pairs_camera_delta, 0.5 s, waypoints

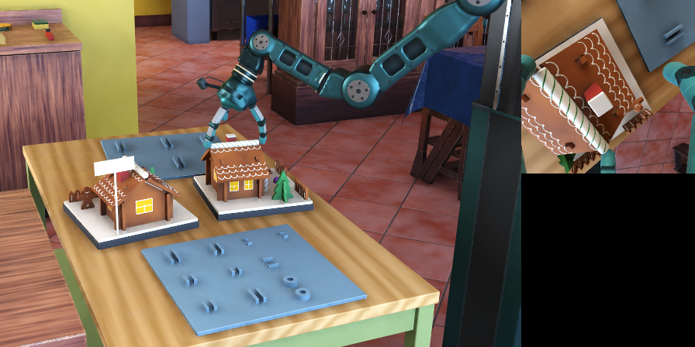R -74 -108 1964, -15 76 63, 67 -39 63, 140, tips 0 -84 152, 60 35 155, -70 41 152. Base. Camera 783, 2 -93 -36

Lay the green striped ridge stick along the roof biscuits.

position x=+0 y=+0 z=+0 grip=+8 thumb thumb_x=+0 thumb_y=-4 thumb_z=-2 index index_x=+16 index_y=+9 index_z=-5 middle middle_x=-7 middle_y=+4 middle_z=-2 | base forward=+0 left=+0 turn_left=+0.0
